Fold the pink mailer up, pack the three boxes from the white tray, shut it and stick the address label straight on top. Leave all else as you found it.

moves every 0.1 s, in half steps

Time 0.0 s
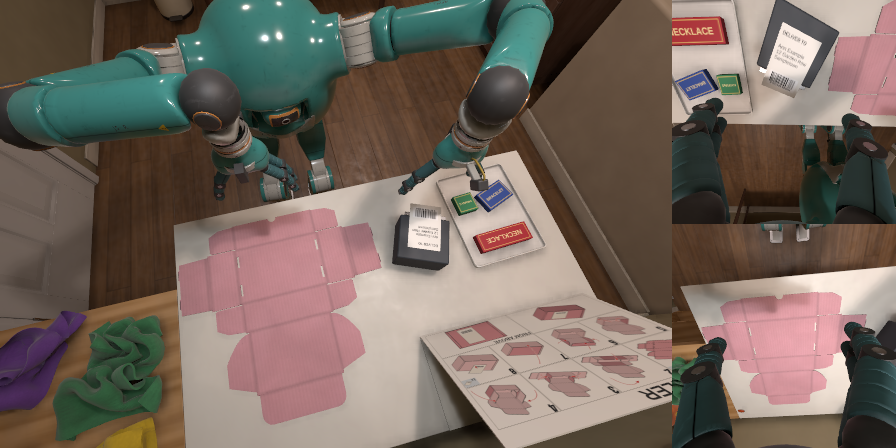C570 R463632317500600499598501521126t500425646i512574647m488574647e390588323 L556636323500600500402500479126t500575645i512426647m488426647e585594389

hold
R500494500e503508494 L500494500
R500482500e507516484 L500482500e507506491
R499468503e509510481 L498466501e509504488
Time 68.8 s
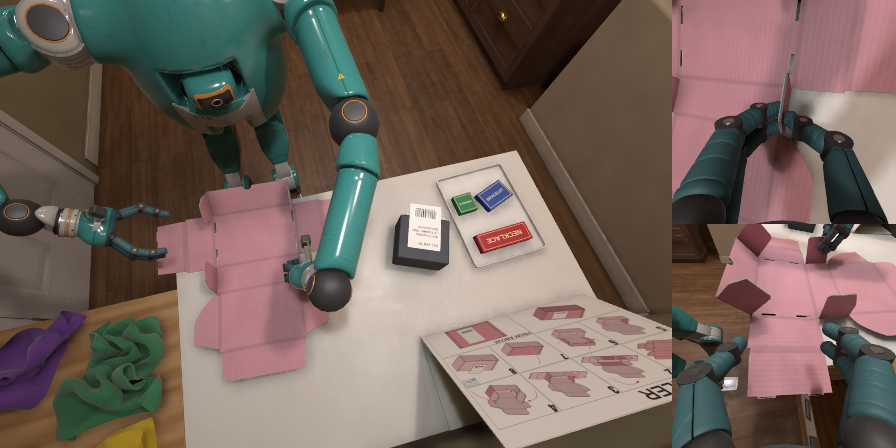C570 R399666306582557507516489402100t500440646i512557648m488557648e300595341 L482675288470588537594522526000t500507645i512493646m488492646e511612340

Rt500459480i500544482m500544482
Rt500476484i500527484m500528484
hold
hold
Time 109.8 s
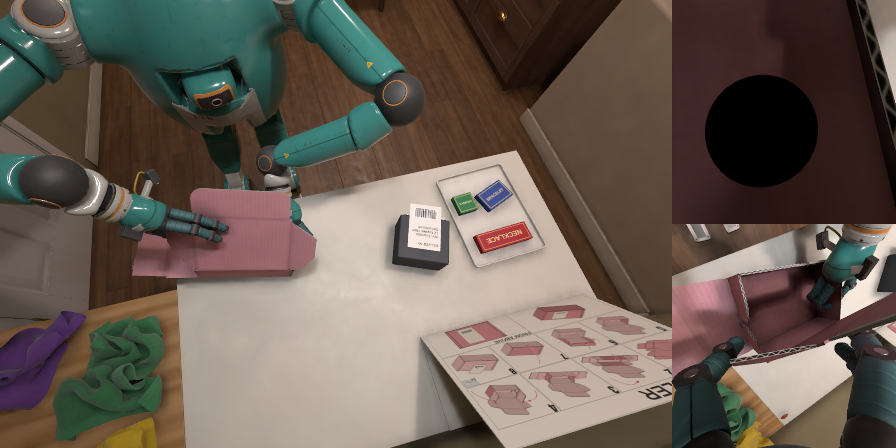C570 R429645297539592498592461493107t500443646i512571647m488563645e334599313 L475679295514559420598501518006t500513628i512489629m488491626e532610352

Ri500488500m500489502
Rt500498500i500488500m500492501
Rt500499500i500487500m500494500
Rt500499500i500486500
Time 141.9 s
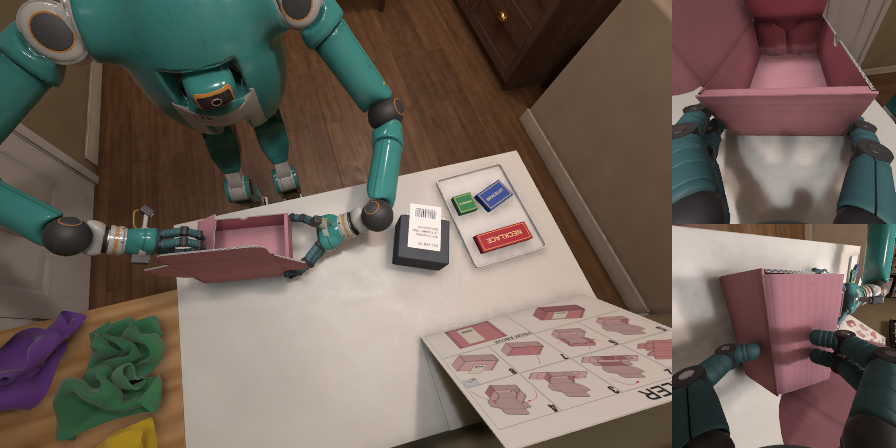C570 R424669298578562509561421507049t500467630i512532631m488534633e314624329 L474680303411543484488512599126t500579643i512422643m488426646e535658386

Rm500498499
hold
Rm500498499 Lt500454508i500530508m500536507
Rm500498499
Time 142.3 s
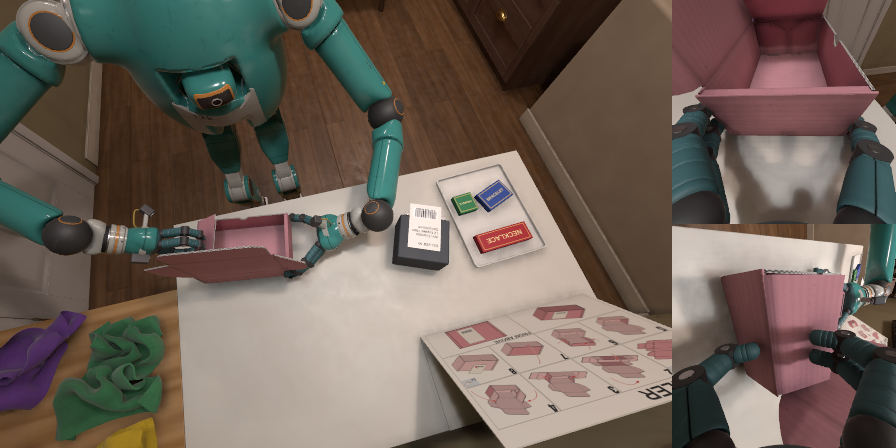C570 R423669298577563509562422508049t500467630i512532631m488533632e314623329 L473680303411543484488512599126t500579643i512422643m488426646e535658386

R502502499499500503500m500498499
R503504501501500509500m500498499
R505506501498500517500
R505508501496500525500
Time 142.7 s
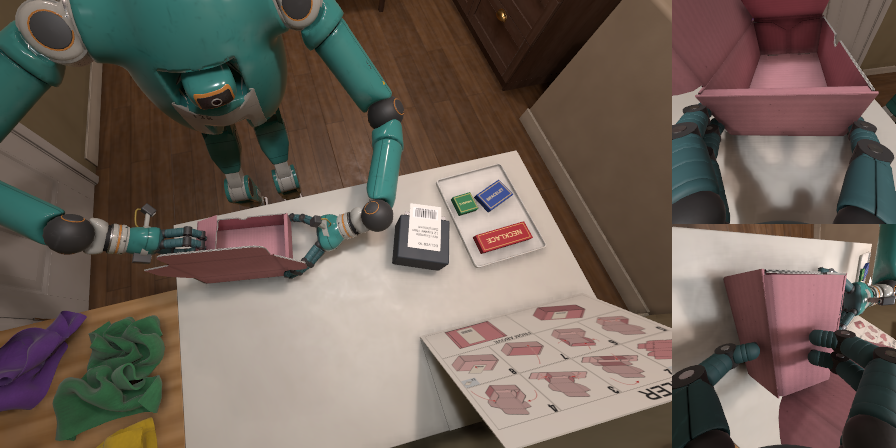C570 R424669297573568509567427508048t500467630i512532631m488532630e315621327 L473680303411543484488512598126t500579643i512422643m488425646e535658386

R507508500492500530500
R507510500487500533500
R505510501484502532500
R505510501482502532500m500501500
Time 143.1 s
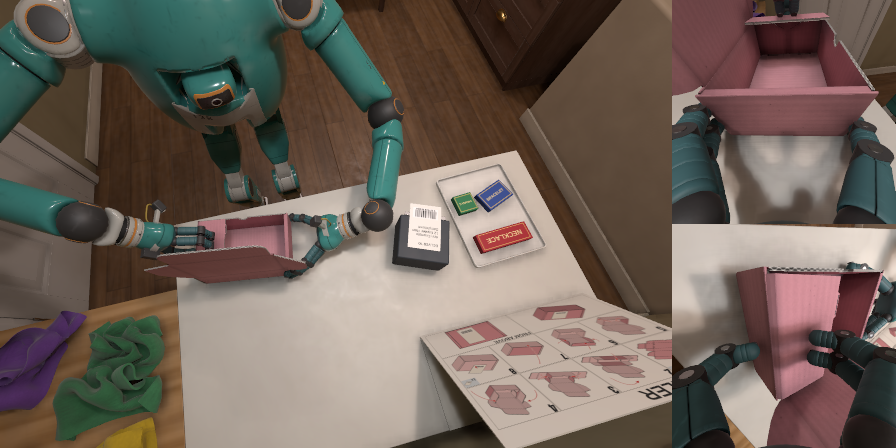C570 R425671297555583501583445513047t500467630i512532630m488531630e322616321 L473680303411543484488512598126t500579643i512422643m488426646e535658386

R504510500479504531500
R505510497476504530500
R502512496475506529500
R501512495474506527500i500499500 Lt500455508i500531508m500537507
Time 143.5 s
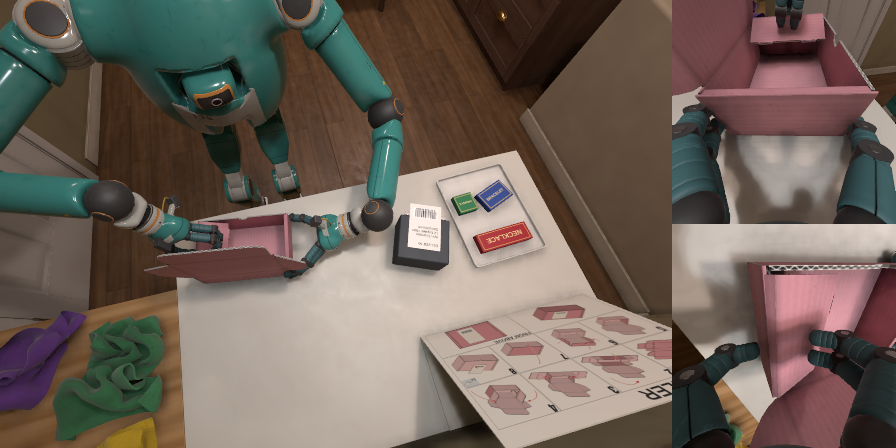C570 R425674296535592484593468518048t500467630i512532630m488532630e330614315 L473680303411543484488512599126t500579643i512422643m488425646e535658386

R501512495473506525500t500501500m500499500
R500512493471508526500t500503500i500497500m500497500
R498512492472510523500i500497500
R498512492472510519500t500503500e546502484
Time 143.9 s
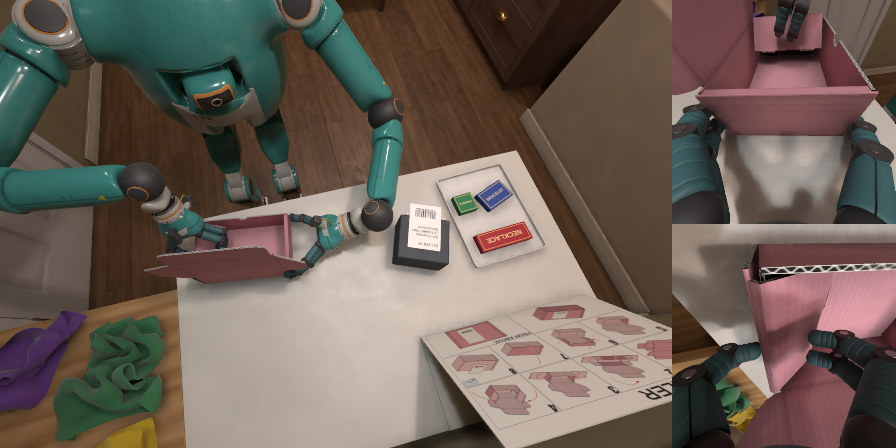C570 R425676294516592463598489517044t500469630i512531630m488530630e341615311 L473680303411543484488512598126t500579643i512422643m488426646e535658386

R498508492474508515500t500504499i500496500m500497500e540504488
R496506493477506511500i500496500m500497500e531510493
R496506493477506509500e524512497
R496508493478506506500t500502499i500496499m500498499e521512497
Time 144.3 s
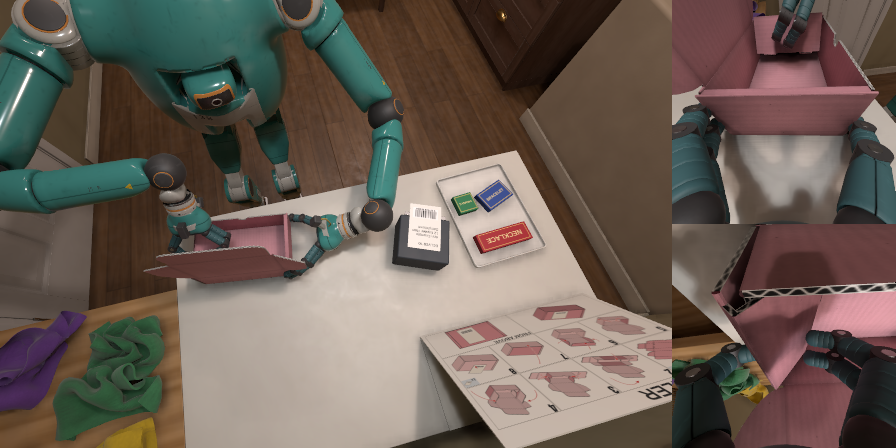C570 R424677293506584446599501512038t500472629i512529630m488527630e348617310 L473680303411543483488513598126t500578643i512422643m488426646e535658387

R494506494480504505500
R494506494480502502500i500497500m500498500
R496502493481500499500t500501500i500497500
R495506496483500498500 Lt500456508i500532508m500538507
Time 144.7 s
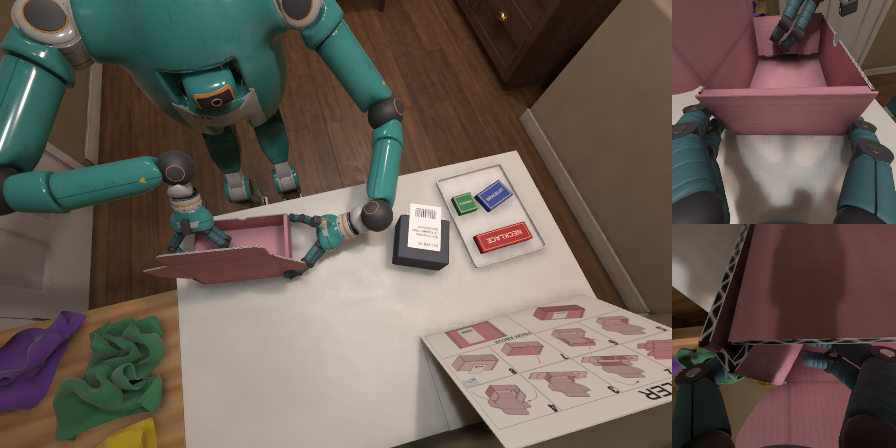C570 R423677291504575434599504510035t500474628i512527630m488525630e350619309 L473680303411543483488513598126t500578643i512422643m488426646e535658386

R495504496484498496500t500501500i500497500m500499500
R495504496484496496500t500502500i500497500m500498500
R495502496485496495500i500496500
R496502498488498495500t500503499i500495499m500498499
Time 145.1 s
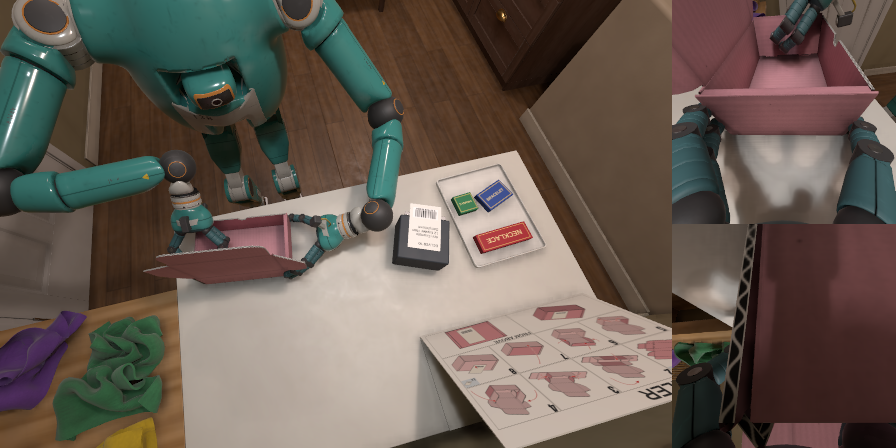C570 R422678290507566426599502512032t500476629i512526630m488523630e349621310 L473680303411543483488513598126t500578643i512422643m488426646e535658387

R496502498489498497500t500503499i500495499m500497499
R496502498490498499500t500503499i500495499m500497499
R495502496493500500500t500503500i500495499m500497500
R496504498493500500500t500504500i500494499m500497500
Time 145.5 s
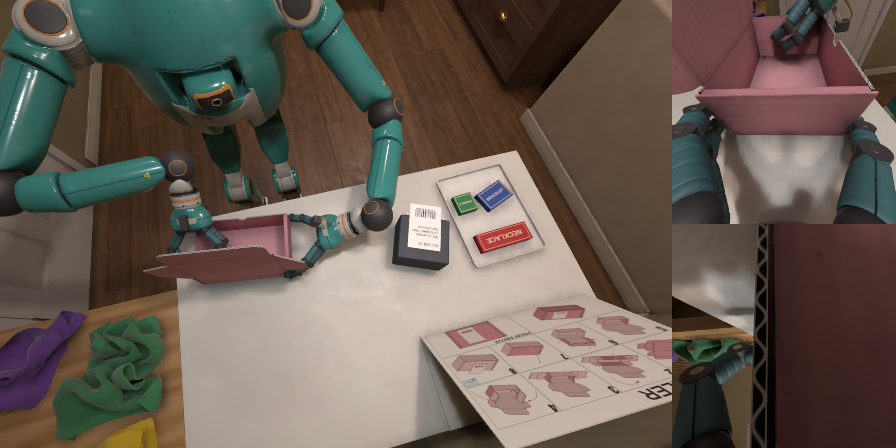C570 R421678290509561421599501512025t500479628i512523630m488520629e348623311 L473680303411543483488513598126t500578643i512422643m488426646e535658387

R496504498493500500500t500504499i500494498m500496499
R496504498496500500500t500504498i500493498m500496499
R496504498496500500500t500504498i500493498m500496499
Rt500504499i500493498m500496499 Lt500457508m500539507
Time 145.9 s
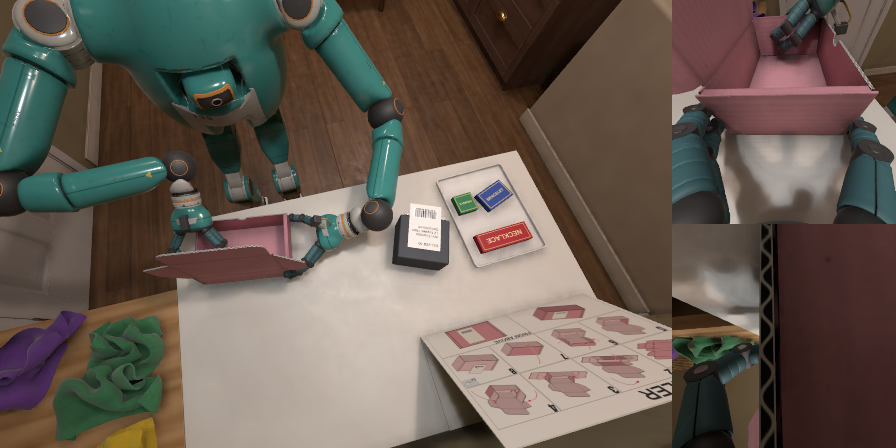C570 R421678289509558419599501512017t500484626i512519629m488516628e348624311 L473680303411543483488513598126t500578643i512422643m488426646e535658387

Rt500504499i500493498m500495499
Rt500504499i500493498m500495499
Rt500504499i500492498m500494499
Rt500504499i500492497m500494498
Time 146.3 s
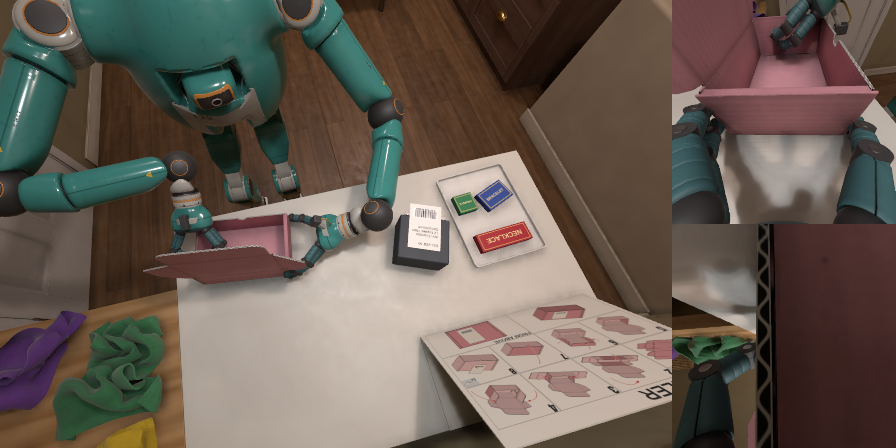C570 R421678289509558419599501512009t500488625i512516629m488514628e348624311 L473680303411543483488513598126t500578643i512422643m488426646e535658387

Rt500505499i500491497m500493498 Lt500459508m500538507
Rt500505498i500491496m500492497
Rt500506498i500490496m500492497
Rt500507497m500491496
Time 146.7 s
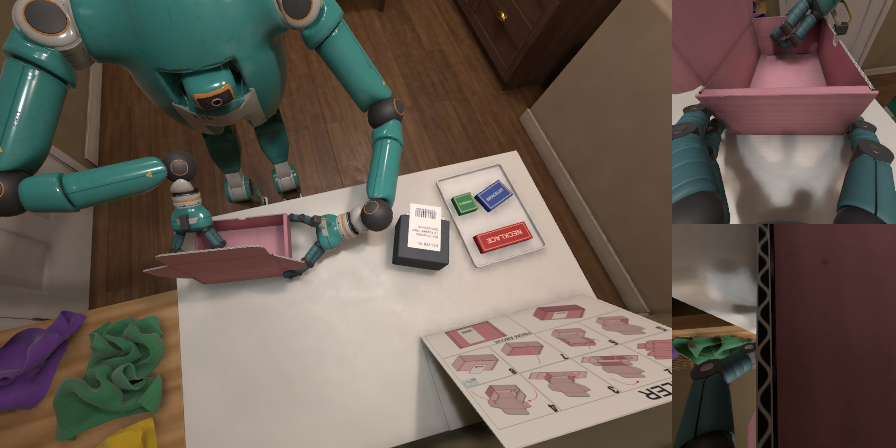C570 R421678289509558419599501512006t500490626i512514630m488513629e348624311 L473680303411543483488513598126t500579643i512422643m488426646e535659387

Ri500490495m500490496
Rt500508497i500489495
Rt500509496i500488494m500489495
hold
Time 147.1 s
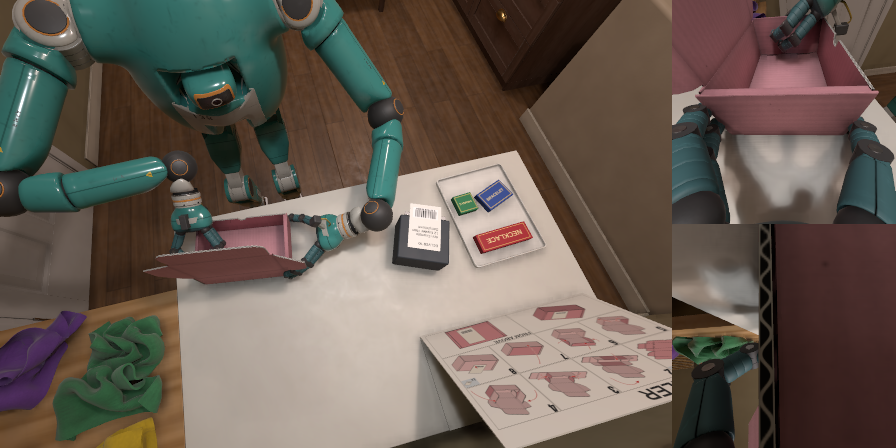C570 R421678289509558419599501512005t500490626i512513630m488512630e348624311 L473680303411543483488513598126t500579643i512422643m488426646e535659387

Rt500509495m500488494
Lt500468508i500525507m500530507
Rt500510494i500487493m500487493 Lt500488505i500509504m500511504
Lt500501500i500499500m500499500
Lt500502499i500498499m500498499
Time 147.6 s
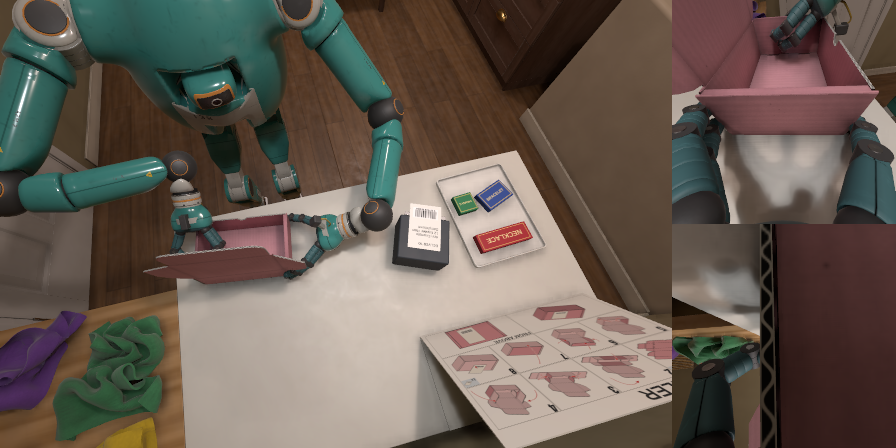C570 R421678289509558419599501512005t500491626i512513630m488512630e348624311 L473680303411543483488513598126t500581642i512420643m488424646e535659387

Rt500511493i500486492m500486492 Lt500502499i500498498m500497498
Lt500503498i500497497m500497497
Lt500510492i500487491m500489492
Rt500513492i500486491m500485491 Lt500508494i500486491m500490493
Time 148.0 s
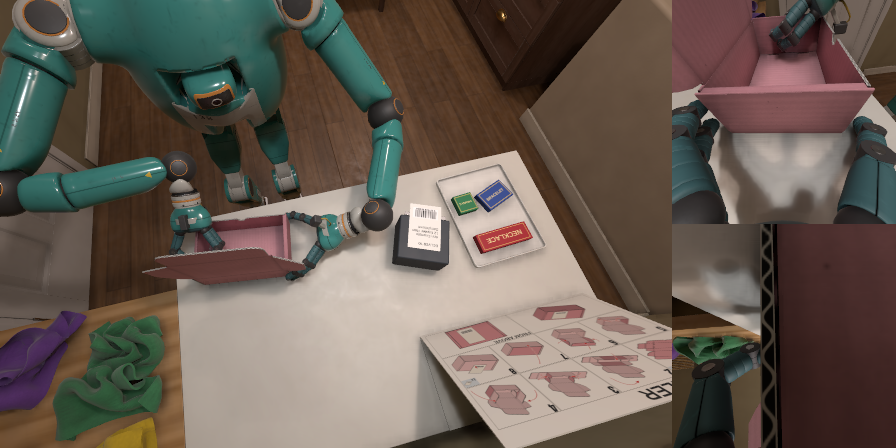C570 R421678289509558419599501512004t500490626i512512630m488512630e348624311 L473680303411543483488513598126t500587638i512412637m488417641e535659387

Lt500505496i500492495
Lt500501500i500501501
Rt500514491i500485491 Lt500499501i500505504m500499500
Ri500484490m500484490 Li500505504
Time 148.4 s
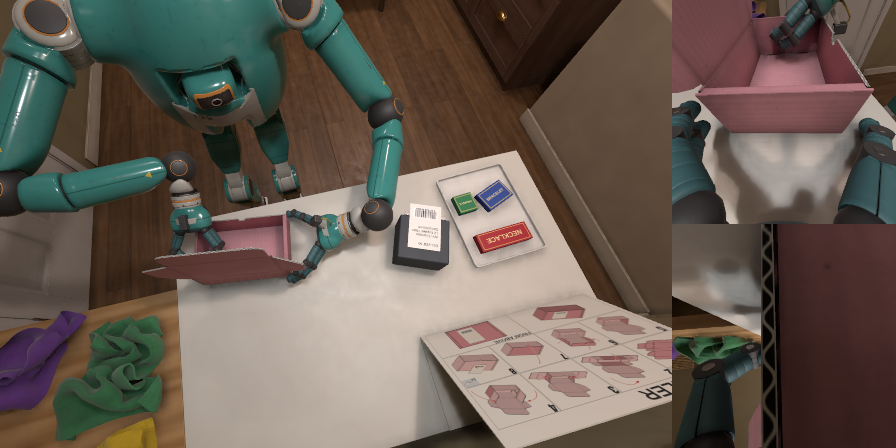C570 R421678289509558419599502512004t500491626i512512630m488512630e348624311 L473680303411543483488513598126t500590637i512410636m488412638e535659387

Rt500515490i500483490m500483490 Li500503502
L502498499
L505496501
L517488502
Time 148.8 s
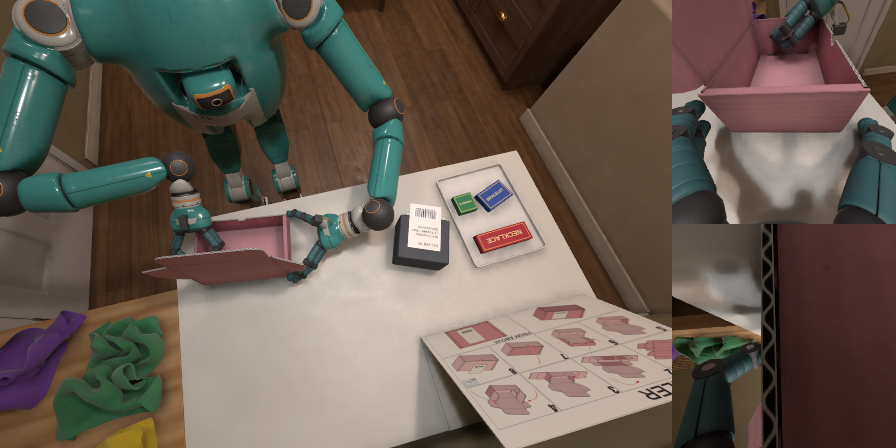C570 R421678289509558419599501512004t500491626i512512631m488512630e348624311 L474679303411543483488513598126t500589637i512412638m488412638e535658387

L530476503
L543460507
L551446512
L556436516
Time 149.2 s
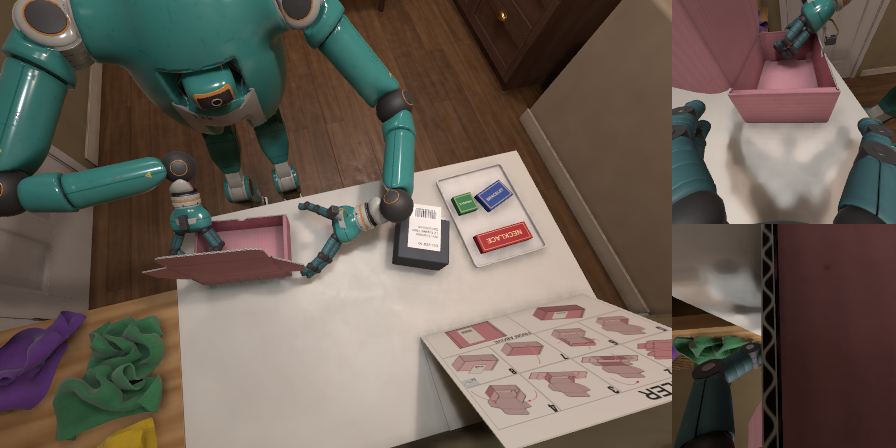C570 R421678289509558419599501512004t500490626i512512631m488511630e348624311 L484669305411543483488513598126t500589637i512412638m488412638e540654389

L552432518
L544442516
L532458511
L517476506
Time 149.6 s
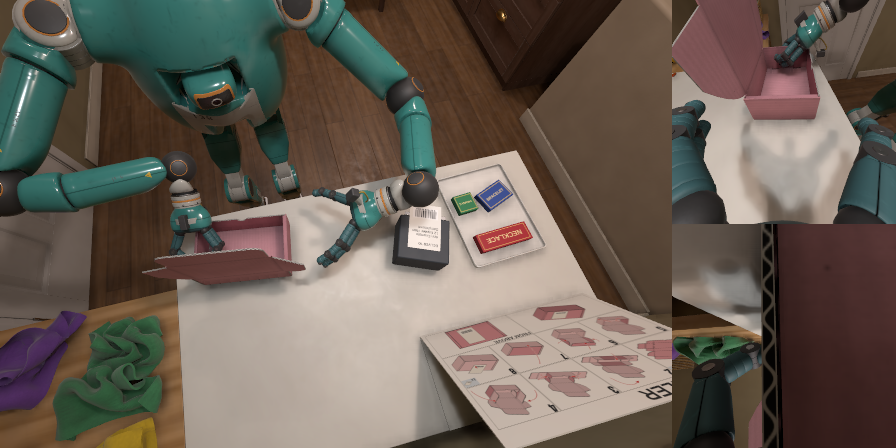C570 R421678289509558419599501512004t500490627i512512631m488511630e348624311 L493658308411543483488513598126t500589637i512412638m488412638e546648391

hold
hold
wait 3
L498500501
hold
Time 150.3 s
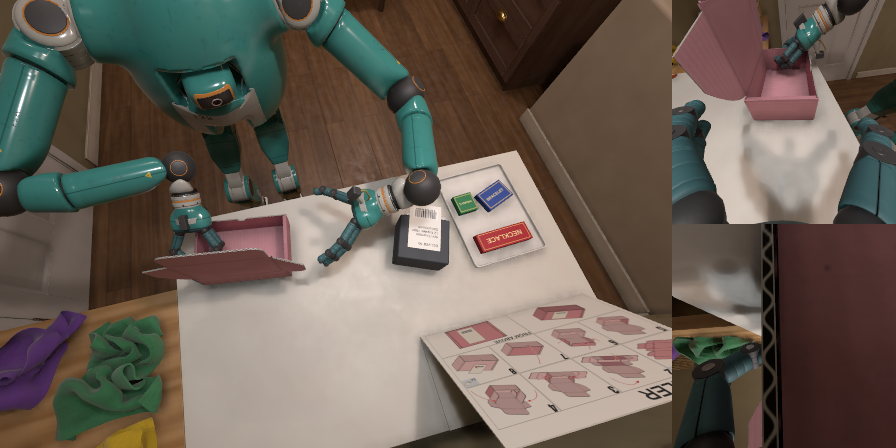C570 R421678289509558419599501512004t500491627i512512631m488511630e348624311 L493657308411543483488513598126t500589637i512412638m488412638e546647391

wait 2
Rm500483489
Lt500496502i500504502m500504502
Lt500492506i500508506m500508506
Lt500488508i500512508m500512508
Lt500490507i500511507m500511507
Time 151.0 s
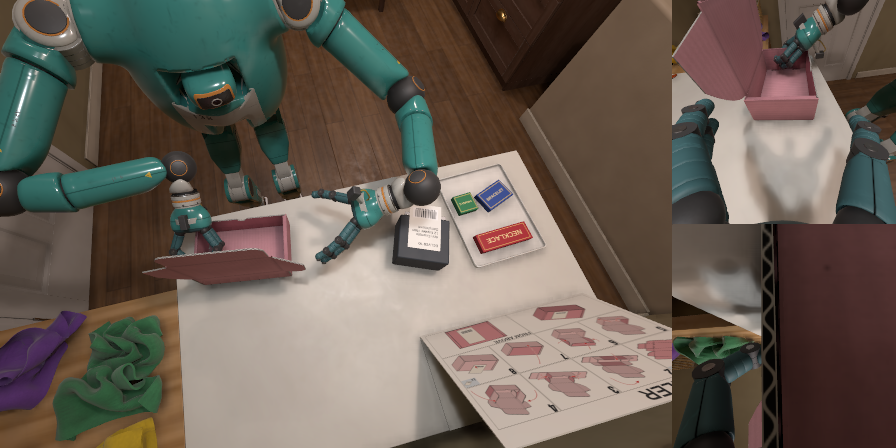C570 R421678289509558419599501512004t500490627i512512631m488511630e348624311 L493657308411543483488513598126t500580643i512421644m488421644e546647391

hold
Lt500497501
Lm500501500
hold
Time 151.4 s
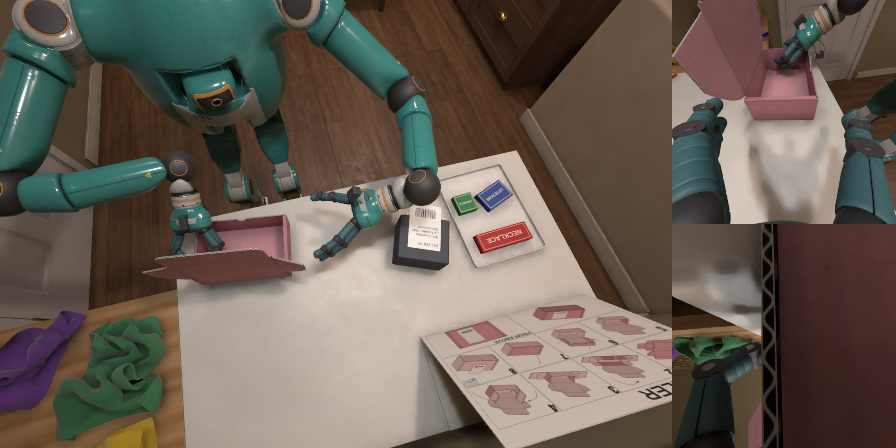C570 R421678289509558419599501512004t500490627i512512631m488511630e348624311 L493657308411543483488513598126t500575646i512426647m488426647e546647391

L499498503t500492500i500508500m500508500
L498494508t500488500i500512500m500512500
L498486517t500489500i500511500m500511500
L500478528t500491499i500510499m500510499
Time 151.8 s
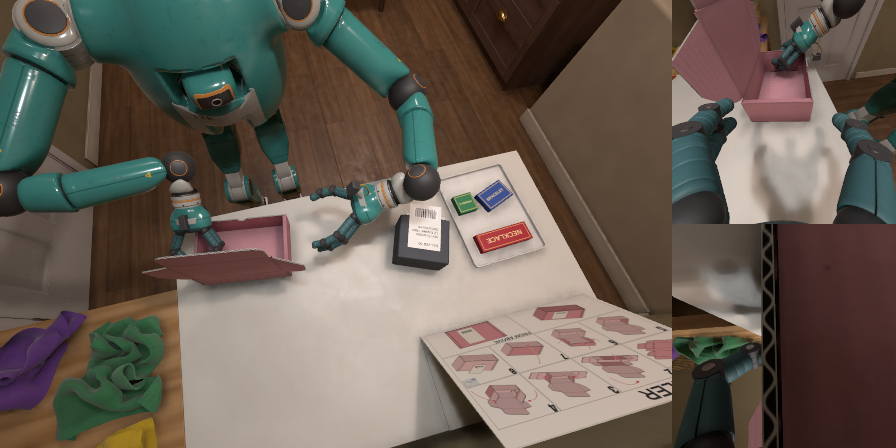C570 R421678289509558419599501512004t500490627i512512631m488511630e348624311 L493655311411543483488513598107t500563646i512439647m488439647e547647393

L500472535t500493500i500510500m500511500
L499470538t500494500i500511500m500511500
L499470538t500494500i500511500m500512500
L496470537499502498500t500494499i500511497m500511496
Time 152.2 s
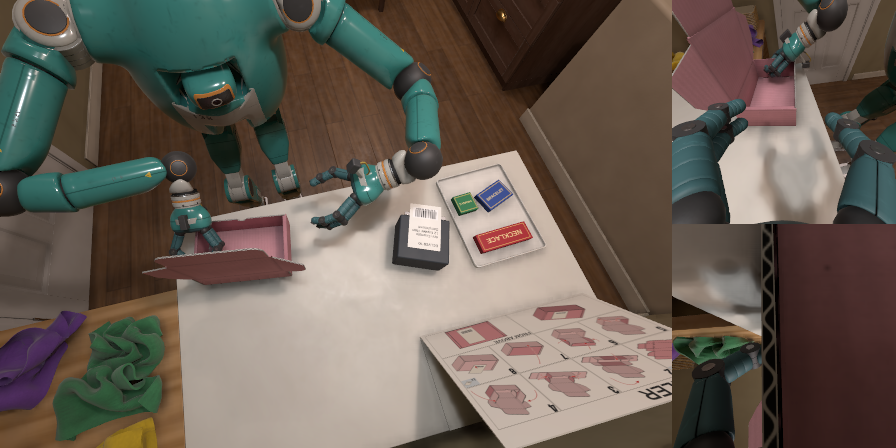C570 R421678289509558419599501512004t500490627i512512631m488511630e348624311 L493649320411543483488513598085t500555646i512452647m488453647e551645400

L494474529495506496500t500493499i500511492m500512491
L489482516491512493500t500492500i500513486m500513485
L481492504487516489500t500491497i500512487m500512488
L475498494483520482500t500491493i500511492m500511493
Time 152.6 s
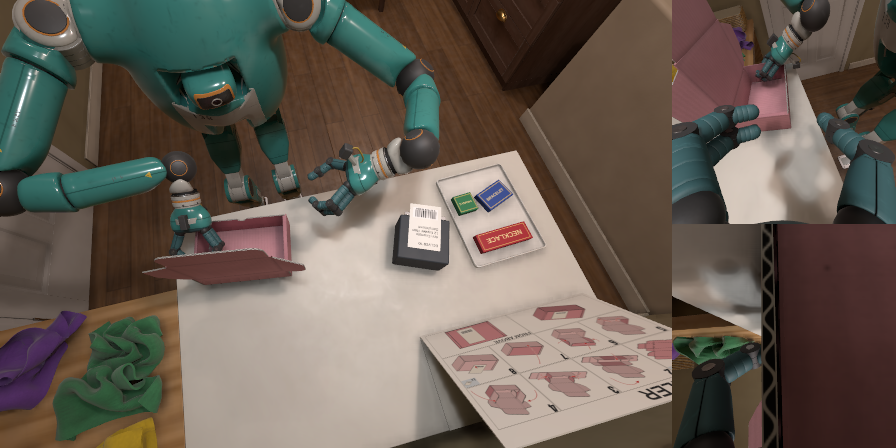C570 R421678289509558419599501512004t500490627i512512631m488511630e348624311 L490646323413548487498522598058t500544644i512469632m488470632e552643400

L474502487482524481500t500491490i500510497m500510498
L473502486479524480500t500488487i500510499m500512499
L473502486479524480500t500489491i500513500m500513500
L471500487479524480500t500492495i500511500m500505500
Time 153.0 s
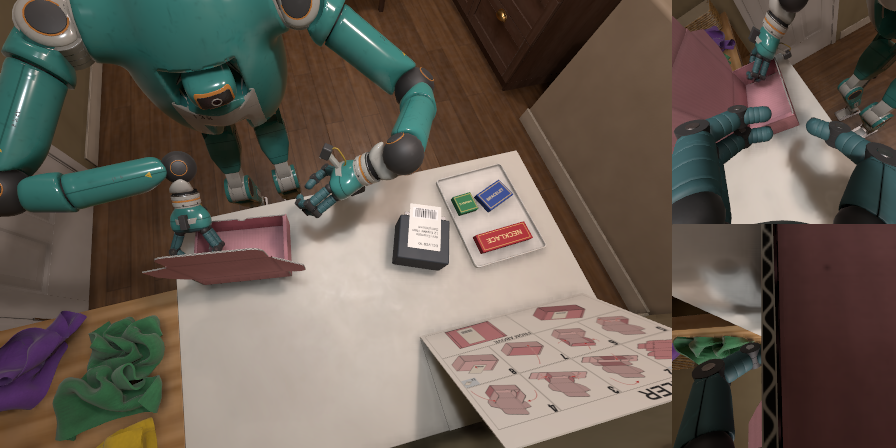C570 R421678289509558419599501512004t500490627i512512631m488511630e348624311 L484646320420560495520536591030t500530630i512482631m488483631e550641390

L471502487479524480500t500494499i500506500m500505500
L474502487479524480500t500495500i500503500
Rm500482488 L474502487480524482500t500492500
L471502487480524482500t500493500i500501500
